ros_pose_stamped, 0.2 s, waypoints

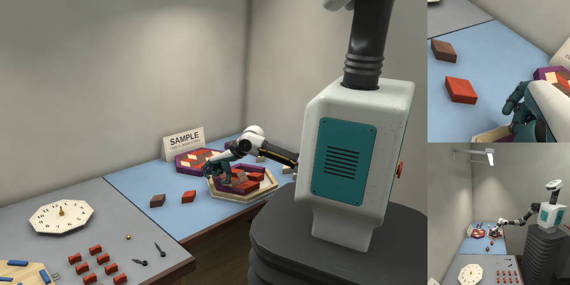R 467 -341 54, 3 26 -97, 100 -7 2, 28, tips 16 17 107, 16 77 107, 6 43 74, -10 40 65, -21 39 60. Base. Camera -103 721 730, 44 -81 -39, -87 -49 2
pose: {position: {x: 0.4666, y: -0.3410, z: 0.0538}, orientation: {x: -0.724, y: -0.677, z: -0.101, w: 0.083}}
gripper: {position: 0.0281}
thumb: {thumb_x: 0.0158, thumb_y: 0.0169, thumb_z: 0.1065}
index: {index_x: 0.0162, index_y: 0.0769, index_z: 0.1073}
middle: {middle_x: 0.0064, middle_y: 0.0433, middle_z: 0.0738}
ring: {ring_x: -0.0098, ring_y: 0.0405, ring_z: 0.0652}
little: {little_x: -0.0215, little_y: 0.0392, little_z: 0.0597}
base: {forward: 0.0000, left: 0.0000, turn_left: 0.000}

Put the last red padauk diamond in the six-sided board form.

pose: {position: {x: 0.5048, y: -0.2969, z: 0.0518}, orientation: {x: -0.654, y: -0.755, z: -0.041, w: 0.035}}
gripper: {position: 0.0286}
thumb: {thumb_x: 0.0157, thumb_y: 0.0166, thumb_z: 0.1068}
middle: {middle_x: 0.0065, middle_y: 0.0435, middle_z: 0.0737}
ring: {ring_x: -0.0098, ring_y: 0.0406, ring_z: 0.0660}
little: {little_x: -0.0213, little_y: 0.0392, little_z: 0.0597}
base: {forward: 0.0000, left: 0.0002, turn_left: 0.000}
